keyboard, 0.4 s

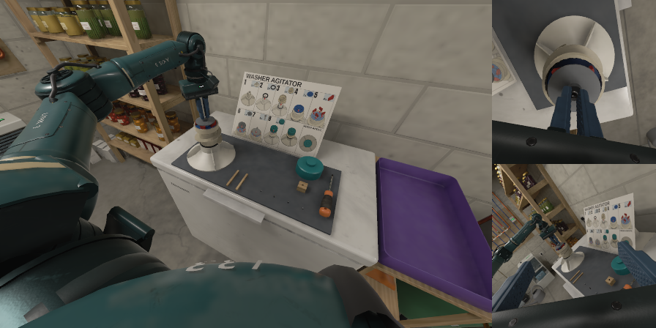R 373 128 140, -52 7 85, 81 35 47, 110. L -152 297 565, 0 100 1, -85 0 -52, 9. Camera 1350, 0 70 72, 100 0 0

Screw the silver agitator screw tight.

L> s1 k1 e47 x9
